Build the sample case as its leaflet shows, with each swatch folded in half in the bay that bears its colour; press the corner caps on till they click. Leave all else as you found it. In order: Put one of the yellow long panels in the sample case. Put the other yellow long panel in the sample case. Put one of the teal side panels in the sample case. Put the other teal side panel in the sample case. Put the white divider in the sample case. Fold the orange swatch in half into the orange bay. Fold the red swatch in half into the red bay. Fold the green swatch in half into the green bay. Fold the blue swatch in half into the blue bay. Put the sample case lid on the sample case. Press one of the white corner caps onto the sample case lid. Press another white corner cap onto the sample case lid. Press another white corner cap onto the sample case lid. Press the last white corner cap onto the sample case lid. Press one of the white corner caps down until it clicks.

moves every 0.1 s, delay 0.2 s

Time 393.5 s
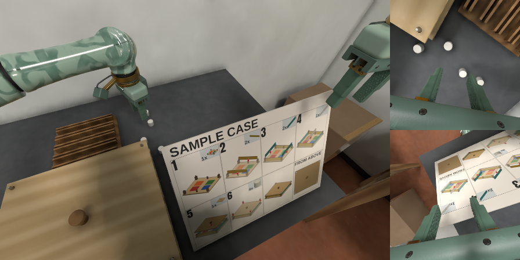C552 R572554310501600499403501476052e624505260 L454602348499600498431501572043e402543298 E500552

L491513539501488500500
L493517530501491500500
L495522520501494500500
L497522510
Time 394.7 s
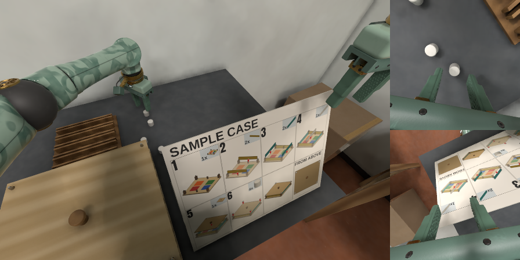C552 R572554310501600499403501476052e624505260 L449618371499600499416500555043e423551305 E500552

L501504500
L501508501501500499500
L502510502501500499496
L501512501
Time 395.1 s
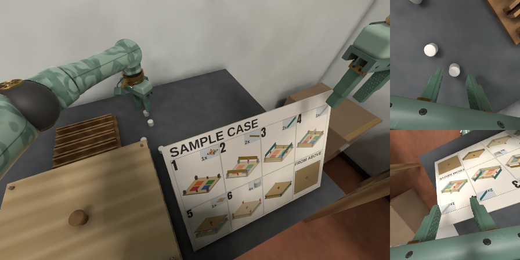C552 R572555310501600499403501476052e624505260 L449619371499600499416500555040e424552305 E500552

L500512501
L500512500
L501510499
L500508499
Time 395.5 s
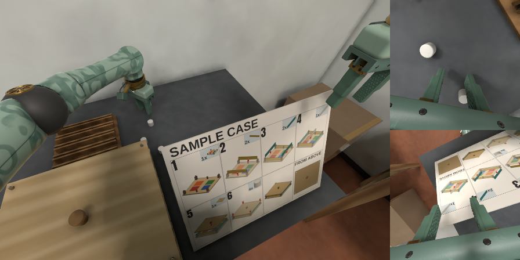C552 R572555310501600499403501476052e624505260 L450624372500600499416500554036e427554304 E500552

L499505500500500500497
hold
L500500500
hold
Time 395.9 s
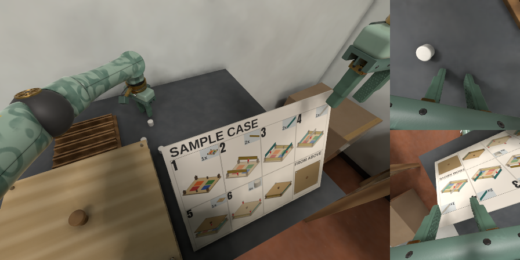C552 R572554310501600499403501476052e624505260 L449628372500600499416500554033e428556304 E500552

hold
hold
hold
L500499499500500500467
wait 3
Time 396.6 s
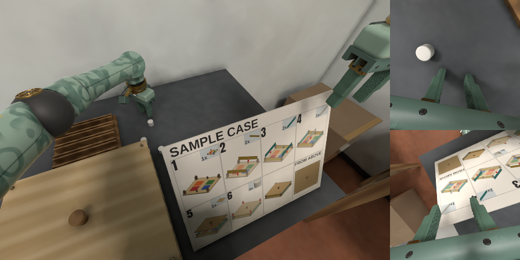C552 R572555310501600499403501476052e624505260 L450628371500600499416500555026e429556304 E500552

hold
hold
L500493500500500500510
L500485500500500500515
L500476500
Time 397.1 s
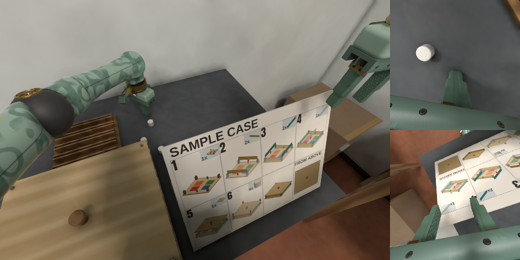C552 R572555310501600499403501476052e624505260 L450627371500600499416501555000e429556304 E500552

L500471499501500500509
L501467497
L500465496500499500507
L501464495
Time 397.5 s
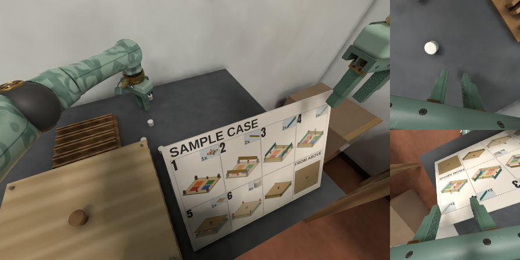C552 R572555310501600499403501476052e624505260 L450617371500600500416500555024e424552305 E500552

L502465494499500500507e490479500
L502465493
L502466493500500500505
L501468493500500500500
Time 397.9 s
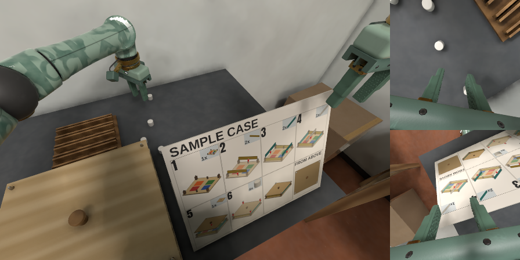C552 R572554309501600499403501476052e624505260 L450602369500600500416500554038e418545304 E500552

L501472494500500500503
L501479495
L501485496
L501492498
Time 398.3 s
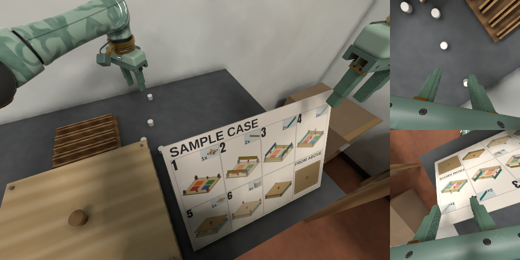C552 R572554309501600499403501476052e624505260 L451589367499600500416499554046e415537304 E500552

L500497499
hold
hold
L502507497
L504516494499501500497
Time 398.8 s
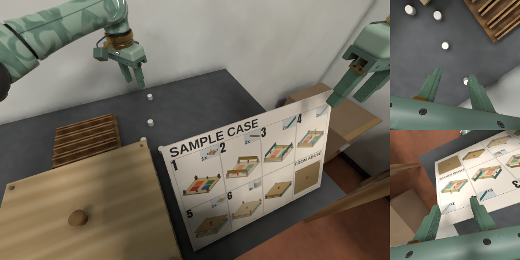C552 R572554309501600499403501476052e624505260 L451586366499600500416499554046e414535304 E500552

L506527491
L508533489
L509538486
L508539486
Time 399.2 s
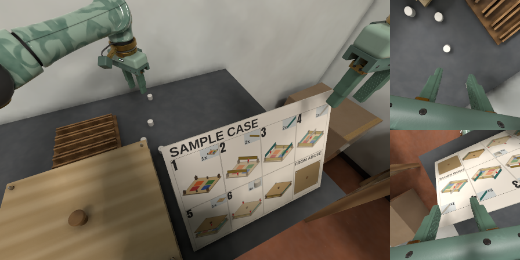C552 R572554309501600499403501476052e624505260 L453593364499600499416500555043e414538303 E500552

L506537490
L504533494
L502526497
L501518499
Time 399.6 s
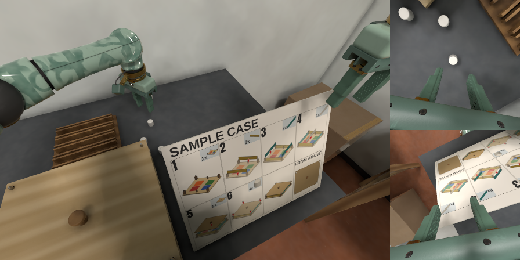C552 R572554309501600499403501476052e624505260 L456609359499600499416500555043e412547302 E500552

L500509499
hold
hold
hold
